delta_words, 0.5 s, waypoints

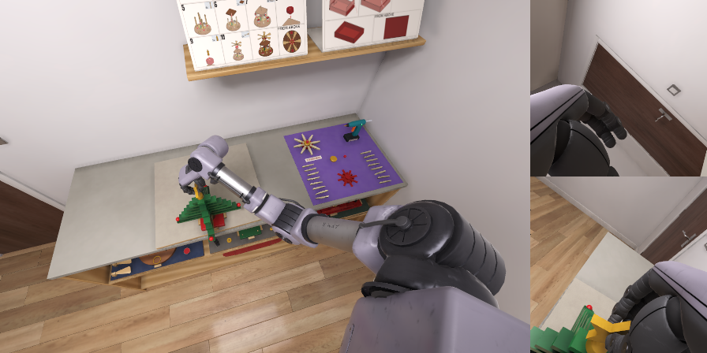R -256 692 377, 0 100 0, -98 0 -19, 4, tips 15 39 122, 21 57 123, 5 58 124, -12 43 56, -28 40 52. L -422 550 -167, -63 72 27, 57 67 -47, 42, tips 15 -18 124, 23 -76 125, 5 -75 125, -13 -76 122, -34 -76 109. Base. Head -60 58. Camera 994, 0 84 54, 100 0 0

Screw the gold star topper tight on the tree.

R left 1 cw 65 close 4t505533482i499485493m500483491r500500500l500500500 L right 0 tipaway 0 close 1t500500500i500500500m500501500r500500500l500500500 B500500500
